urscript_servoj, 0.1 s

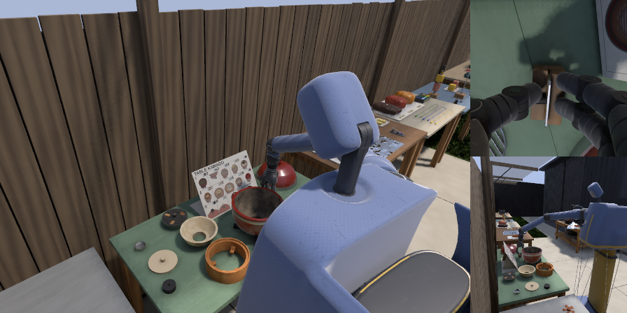R joints 79 43 -112 55 -58 8 115, 898 -572 61, 5 -1 -100, 99 -14 5, 13, tips 0 -19 176, 15 17 178, -15 17 178. Torso joints 855. Base. Camera -221 448 1211, 71 -48 -51, -55 -84 3
servoj([1.3780, 0.7459, -1.9542, 0.9633, -1.0109, 0.1374, 2.0022])
rq_move(233)
set_thumb([0.000, -0.019, 0.176])
set_index([0.015, 0.017, 0.178])
set_middle([-0.015, 0.017, 0.178])
set_torso([0.855])
set_base([0.000, 0.000, 0.0000])

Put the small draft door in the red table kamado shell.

servoj([1.3768, 0.7447, -1.9548, 0.9604, -1.0113, 0.1391, 2.0012])
rq_move(247)
set_thumb([0.000, -0.014, 0.176])
set_index([0.015, 0.012, 0.178])
set_middle([-0.015, 0.012, 0.178])
set_base([0.000, 0.000, -0.0002])
